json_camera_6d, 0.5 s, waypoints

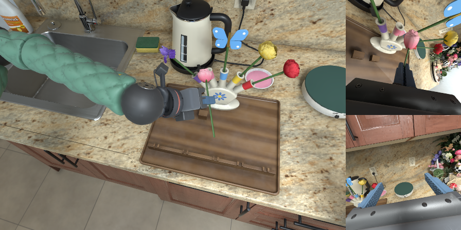R 437 53 261, 35 -77 54, 93 22 -29, 110. L 97 -38 585, 77 -7 64, 63 -11 -77, 3. Camera 631, -7 -53 -84
{"right": {"position": [0.437, 0.053, 0.261], "rotation": [-0.106, -0.606, -0.789, 0.932, 0.215, -0.291], "gripper": 0.110}, "left": {"position": [0.097, -0.038, 0.585], "rotation": [-0.125, -0.991, 0.038, 0.627, -0.109, -0.771], "gripper": 0.003}}

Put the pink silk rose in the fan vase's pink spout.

{"right": {"position": [0.437, 0.053, 0.261], "rotation": [-0.105, -0.606, -0.788, 0.933, 0.215, -0.290], "gripper": 0.110}, "left": {"position": [0.062, -0.143, 0.557], "rotation": [-0.375, -0.821, -0.431, 0.714, 0.041, -0.699], "gripper": 0.005}}
